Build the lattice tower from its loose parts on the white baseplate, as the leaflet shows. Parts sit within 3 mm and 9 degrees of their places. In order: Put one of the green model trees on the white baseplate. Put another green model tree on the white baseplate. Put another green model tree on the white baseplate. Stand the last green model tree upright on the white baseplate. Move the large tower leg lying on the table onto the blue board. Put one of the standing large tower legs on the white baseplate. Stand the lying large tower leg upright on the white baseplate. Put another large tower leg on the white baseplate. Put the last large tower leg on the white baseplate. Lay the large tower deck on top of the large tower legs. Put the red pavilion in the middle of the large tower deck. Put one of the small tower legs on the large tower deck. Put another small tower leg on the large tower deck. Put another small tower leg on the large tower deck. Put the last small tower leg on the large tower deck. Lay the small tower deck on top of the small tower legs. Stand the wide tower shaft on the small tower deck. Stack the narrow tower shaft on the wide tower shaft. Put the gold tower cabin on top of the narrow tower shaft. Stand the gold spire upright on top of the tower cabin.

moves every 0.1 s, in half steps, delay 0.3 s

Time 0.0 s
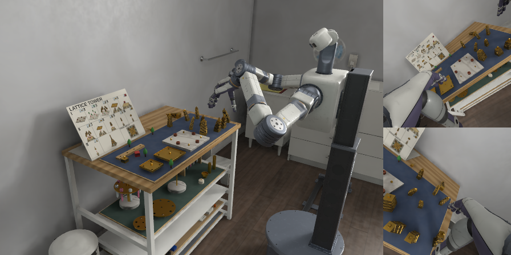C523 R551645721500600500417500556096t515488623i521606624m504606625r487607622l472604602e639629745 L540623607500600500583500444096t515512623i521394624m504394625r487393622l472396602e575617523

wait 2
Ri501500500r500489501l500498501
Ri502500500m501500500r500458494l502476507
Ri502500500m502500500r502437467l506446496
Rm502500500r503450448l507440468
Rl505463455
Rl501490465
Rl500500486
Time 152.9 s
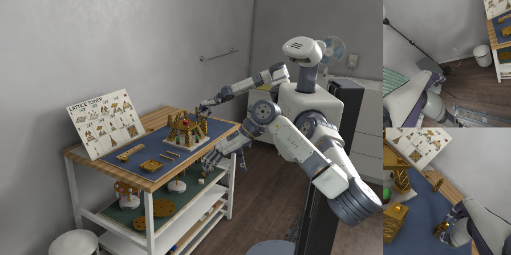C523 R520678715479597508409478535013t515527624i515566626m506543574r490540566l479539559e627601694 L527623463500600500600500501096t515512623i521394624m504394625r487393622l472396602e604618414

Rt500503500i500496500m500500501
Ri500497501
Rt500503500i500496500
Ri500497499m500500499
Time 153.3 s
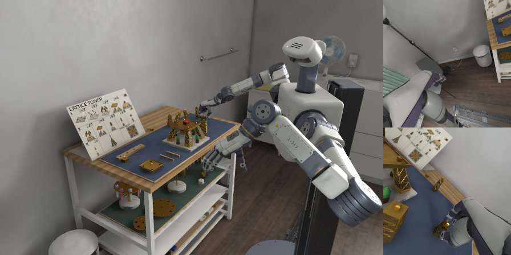C523 R520679715479597508409478535007t515530624i516561625m506543574r490540566l479539559e626601694 L527623463500600500600500501096t515512623i521394624m504394625r487393622l472396602e604618414

Rt500509498i501492497m500500497r500500498l500500498
Rt501514495i502487494r500500497
Rt501515495i502487495m500500497r500500497l501500497
R500496500t502516495i503485495m500500497r500500497
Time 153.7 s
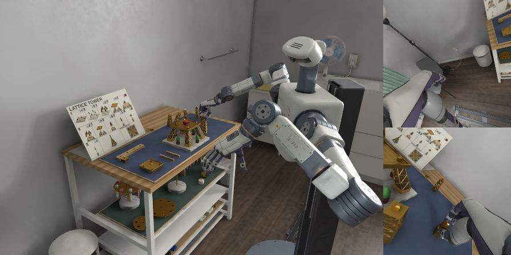C523 R520679715479597508409477535006t515531624i516560626m506544575r490540566l479539559e626601694 L527623463500600500600500501096t515512623i521394624m504394625r487393622l472396602e604618414

R500482498m500500497r500500497l501501498
R499466494m500500497r500500497l500500498
R486452477500504500500t501515495m500500497r500500497l500500498
R470444457500508500500
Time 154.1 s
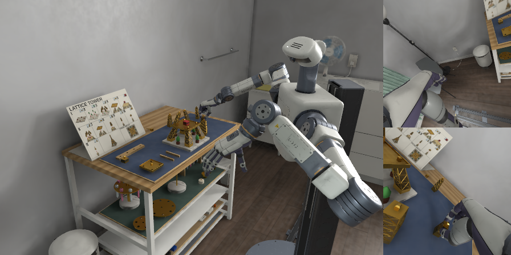C523 R520679715479597508409478535004t515533624i516559625m506544571r490540563l479539557e626601694 L527623463500600500600500501096t515512623i521394624m504394625r487393622l472396602e604618414

R454440431500510500500m500500497r500501497l500501498
R445438419500512498500
R442438412500514500500t502514495m500500497l500501498
R440436410500514500500
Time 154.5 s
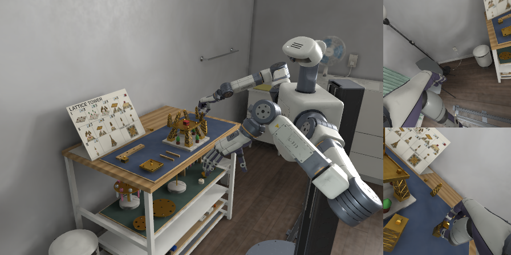C523 R518670711479597508410477538003t515533624i517559625m506544567r490540559l479540554e627600694 L528623463500600500600500501096t515512623i521394624m504394625r487393622l472396602e604618414

R442438410500512500500t503514495m500501498r500501499l500501499
R442438410500512500500
R444440414500512500500
R447448421500512498500r499502499
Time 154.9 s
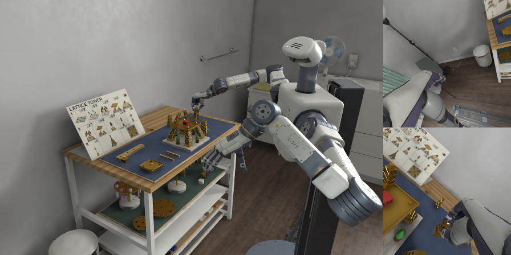C523 R507658695480597510414478546003t515533624i517559625m507544564r490541557l478541552e619604696 L527623463500600500600500501096t515512623i521394624m504394625r487393622l472396602e604618414

R458468436500510498500
R468490453500508500500
R484502474
hold
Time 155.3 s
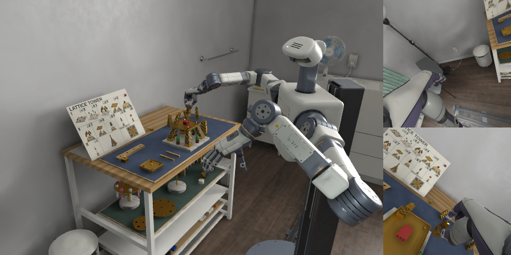C523 R496647679481597511418478552004t516533624i517559625m507545563r490542556l478542551e602609696 L527623463500600500600500501096t515512623i521394624m504394625r487393622l472396602e604618414

hold
hold
hold
R498514500504506502500e492496501
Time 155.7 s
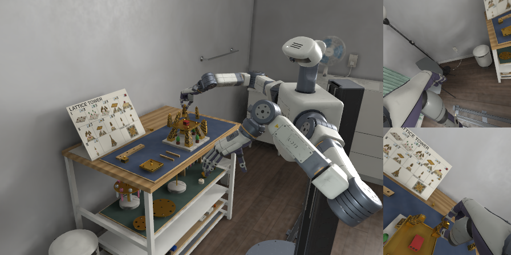C523 R492645672481597512420478555004t516533624i517559625m507545563r490543556l478542551e593612695 L527623463500600500600500501096t515512623i521394624m504394625r487393622l472396602e604618414

R498524500506512503500
R498524498506510503500
R500520498
R502516500
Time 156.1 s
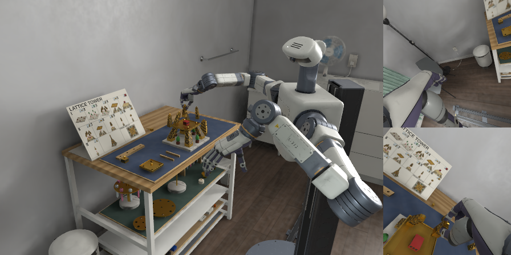C523 R492646672481597513420477556004t516533624i517559625m507545563r490543556l478542551e593611695 L527623463500600500600500501096t515512623i521394624m504394625r487393622l472396602e604618414

R502514502
R500514502
R500516500t503514496
hold
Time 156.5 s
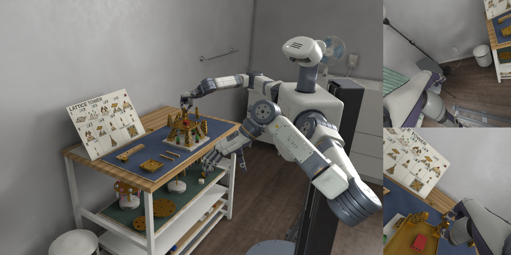C523 R492650672481597516423475559004t516533624i517559625m507545563r490543556l478542551e592612694 L527623463500600500600500501096t515512623i521394624m504394625r487393622l472396602e604618414

hold
hold
hold
Rt501507498i500492497
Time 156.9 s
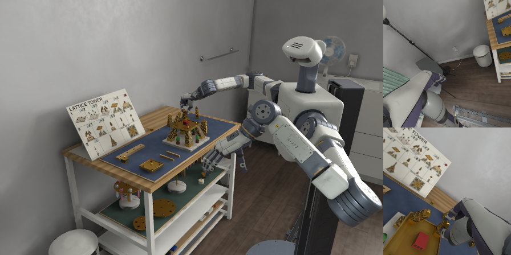C523 R492653672480597516423475559004t516533624i517559625m507545563r490543556l478542551e592612694 L527623463500600500600500501096t515512623i521394624m504394625r487393622l472396602e604618414

R500500500t500499500i500499500
Rt500498500i500502500
Rt500496500i500504500
Rt500493500i500509500m500500502r500499502l500499501
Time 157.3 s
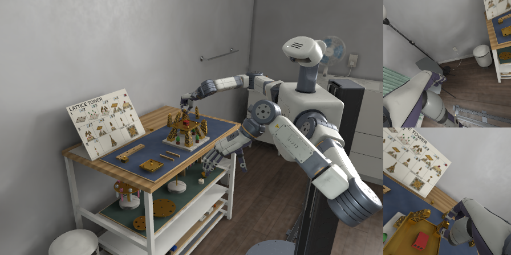C523 R492653672480597516423475559005t516533624i516560625m507545563r490543556l478542551e592612694 L528623463500600500600500501096t515512623i521394624m504394625r487393622l472396602e604618414

R500496500i499508500m500500504r501497503l500500503
R504480496t499497500i499505500m500500506r500499505l500499503
R508464497i499501500m500500506r500499504l501498506
R513456513500498496500m500500506
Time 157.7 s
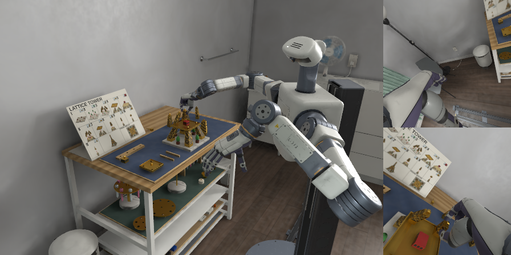C523 R492653672481597516423475559014t516527624i516566626m507545564r490542557l478541552e592612694 L527623463500600500600500501096t515512623i521394624m504394625r487393622l472396602e604618414

R515462536501496490500t500498501i500501500m500499504r500500502l500500503
R516488568504492482500m500499503r500500502l500500502
R515516592504490478500t500499500r500500502
R516532608506490474500i499500500r500500502
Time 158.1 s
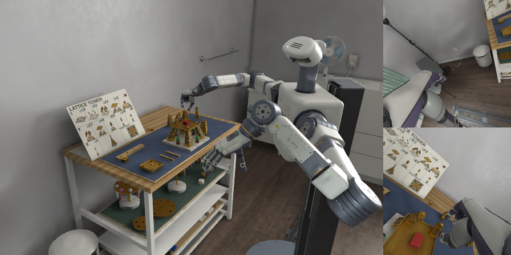C523 R494646673482597516422476558017t515525624i515569626m507544572r490541562l478539558e593611695 L527623463500600500600500501096t515512623i521394624m504394625r487393622l472396602e604618414

R516534612506488474500r500500502
R514532610508488475500r500500502
R516532610508488475500l501500500
R514534608508488475500
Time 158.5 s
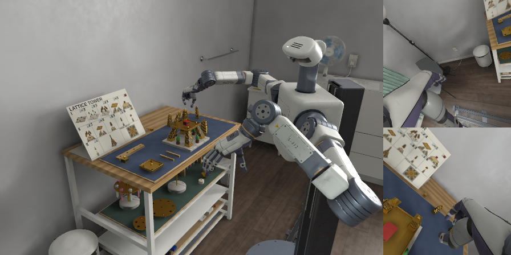C523 R497649691496598519416486552018t515524624i515570626m507544574r490541564l478539559e599610696 L527623463500600500600500501096t515512623i521394624m504394625r487393622l472396602e604618414

R514536608508488475500
R514536606510488477500
R516536608510490475500
R516534606510490477500
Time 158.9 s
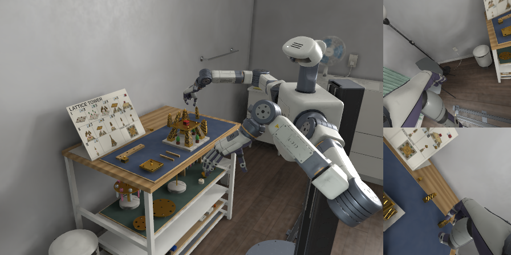C523 R500654710509597523411498546018t515524624i515570626m507544574r490541566l479539559e601610696 L527623463500600500600500501096t515512623i521394624m504394625r487393622l472396602e604618414

R514534606512488477500
R515534602512488477500
R513534594512490479500e459508492
R513536572510492483500
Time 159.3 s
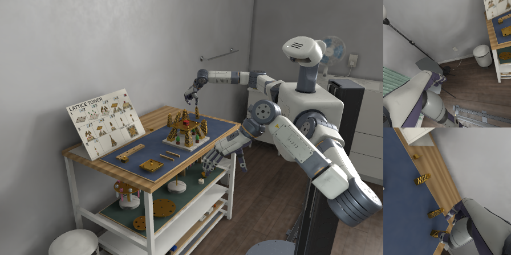C523 R504662734524592531408511539018t515524624i515570626m507544574r490541566l479539559e596611695 L527623463500600500600500501096t515512623i521394624m504394625r487393622l472396602e604618414

R512534547509492487500
R508524523
hold
hold
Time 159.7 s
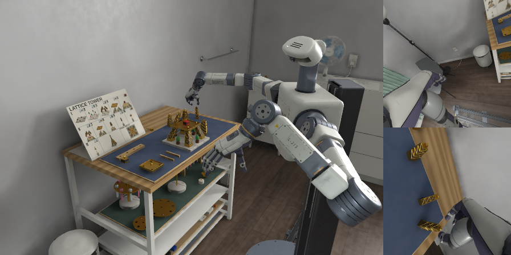C523 R507668749533586538408521534018t515524624i515570626m507544574r490541566l479539559e589613694 L527623463500600500600500501096t515512623i521394624m504394625r487393622l472396602e603618414

hold
R502512502
R506526505
R509536509
R509534509t500505500i500495500
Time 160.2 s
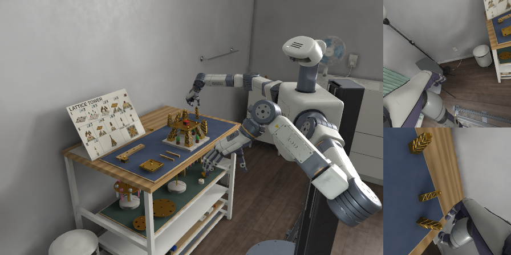C523 R508671752535584541408523532018t515524624i515570626m507544574r490541566l479539559e588614693 L527623463500600500600500501096t515512623i521394624m504394625r487393622l472396602e603618414

R507526509t500504499i501495499
R504518504t500504500i500496500
R502510502t500504499i501494499
Rt500501500i500499500
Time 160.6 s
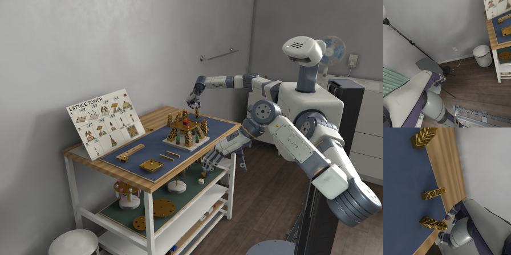C523 R509676754535584541408523532017t515525624i515569626m507544574r490541566l479539559e588615693 L527623463500600500600500501096t515512623i521394624m504394625r487393622l472396602e603618414

Rt500504500i500495499
Rt500502501i500497501
Rt500502501
Ri500496500
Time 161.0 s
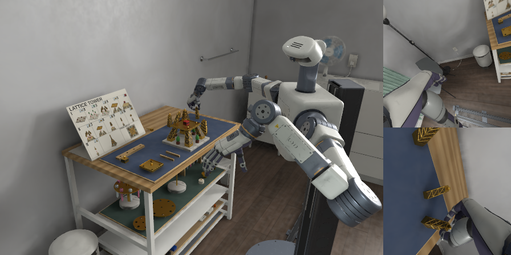C523 R510679754535584541408523533009t515530624i516563625m507544574r490541566l479539559e588616693 L527623463500600500600500501096t515512623i521394624m504394625r487393622l472396602e603618414

Ri500497499
Rt500507498i501492498r500500499
Rt501514496i502488496m500500497r500500497l500500497
R500498500t502517494i503485494
